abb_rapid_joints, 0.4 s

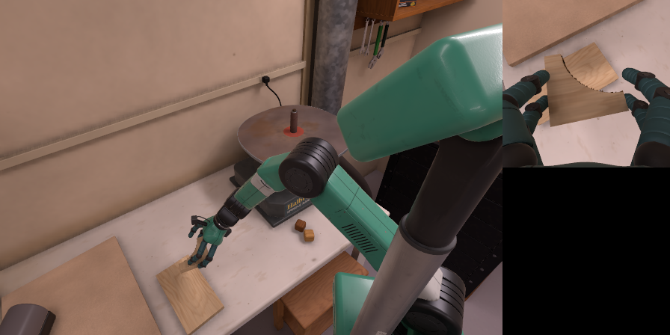R joints -68 45 100 86 27 -30, 190 626 180, -23 63 -74, 94 35 0, 88, tips 18 -52 146, 18 52 147, -18 56 146, -18 -56 146. Torso joints 913. Camera -266 283 956, 74 20 -64, 20 -98 -7
MoveAbsJ [-68.0,44.6,99.9,86.5,27.0,-30.4], vmax, fine, tool0;
g_MoveTo 87.6;
Set_thumb [18.3,-52.0,146.5];
Set_index [18.4,51.6,146.6];
Set_middle [-18.4,55.7,146.2];
Set_ring [-18.4,-55.8,146.1];
Set_torso [912.7];

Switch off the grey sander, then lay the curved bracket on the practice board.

MoveAbsJ [-72.0,55.6,93.8,93.6,29.2,-41.5], vmax, fine, tool0;
g_MoveTo 88.0;
Set_thumb [18.3,-52.4,147.0];
Set_index [18.4,52.0,146.6];
Set_middle [-18.4,18.1,142.2];
Set_ring [-18.4,-16.3,142.1];
